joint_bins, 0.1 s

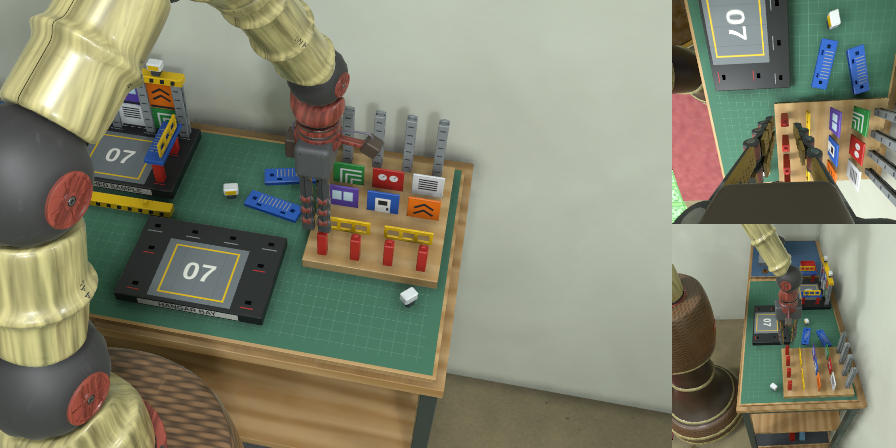R joints 21 15 36 96 1 32 -109, 537 -182 139, 1 0 -100, 100 -4 1, 30. Torso joints 289. Base. Camera -284 -338 1094, 64 10 -76, 16 -99 1

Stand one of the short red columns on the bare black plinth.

128 131 129 126 128 125 128 58 128 128 128 128
